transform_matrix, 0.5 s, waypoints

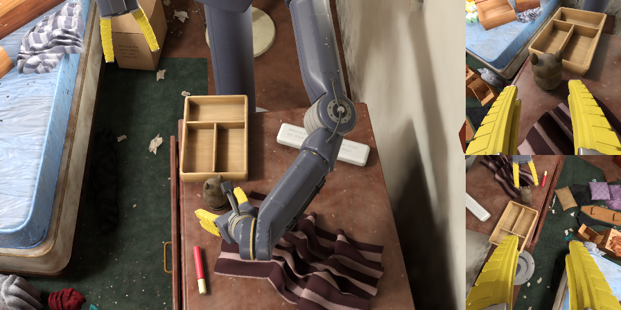R 465 2 1239, 40 37 -84, 68 -74 0, 86. L 639 308 990, -40 -64 -66, -85 53 0, 86. Camera 1120 673 2255, -43 -27 -86, -45 89 -6
right matrix: 0.619 0.675 0.400 0.465 0.568 -0.738 0.365 0.002 0.542 0.001 -0.841 1.239; gripper: 0.086
left matrix: -0.351 -0.847 -0.400 0.639 -0.560 0.532 -0.635 0.308 0.751 0.001 -0.661 0.990; gripper: 0.086

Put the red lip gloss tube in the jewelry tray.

right matrix: 0.619 0.675 0.400 0.465 0.568 -0.737 0.366 0.001 0.542 0.001 -0.840 1.239
left matrix: -0.626 -0.743 -0.237 0.707 -0.696 0.669 -0.260 0.315 0.352 0.002 -0.936 0.997; gripper: 0.080
